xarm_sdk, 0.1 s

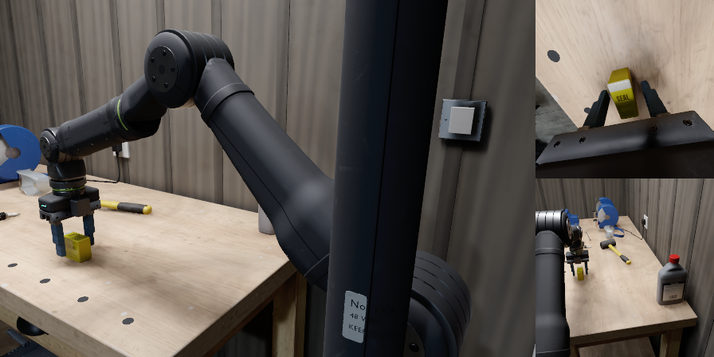R 70 701 31, 0 0 -100, 100 0 0, 57. Camera -386 -56 394, 83 49 -25, 51 -86 2
arm.set_servo_cartesian([69.8, 700.8, 30.5, 180.0, 0.0, 90.1])
arm.set_gripper_position(437)

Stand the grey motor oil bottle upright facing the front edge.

arm.set_servo_cartesian([69.8, 700.7, 38.5, 179.9, -0.1, 90.1])
arm.set_gripper_position(746)
